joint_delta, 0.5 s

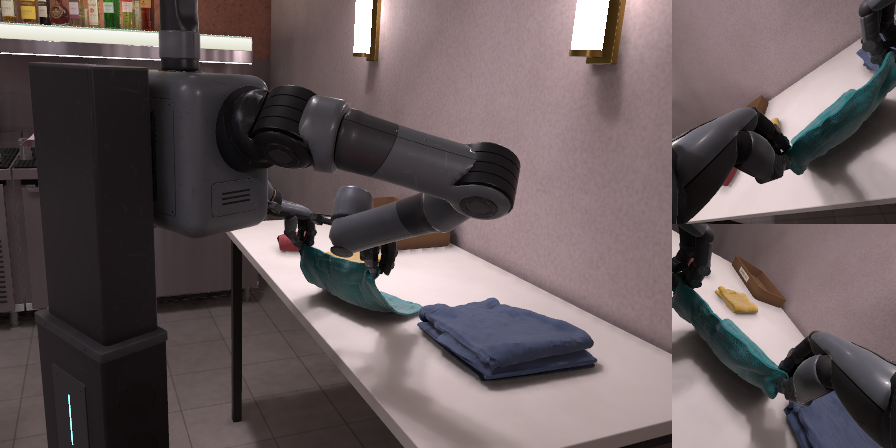R joints 50 70 -92 133 -4 -62 99, 472 -105 942, 21 4 -98, 96 17 22, 0, tips 16 43 122, 24 57 125, 6 57 124, -13 51 121. L joints 2 42 -43 131 -7 -66 53, 474 116 943, 22 -3 -98, -96 16 -22, 0, tips 16 -43 121, 24 -56 124, 6 -56 123, -13 -52 121. Torso joints 729. Base. Camera -556 -853 1367, 74 62 -25, 65 -76 4

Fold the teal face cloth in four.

R432502472530393465531500t503518492i499487495m500494497r500500500 L406515472531397542532500t504485493i499511495m500504498r500500500 B500500500
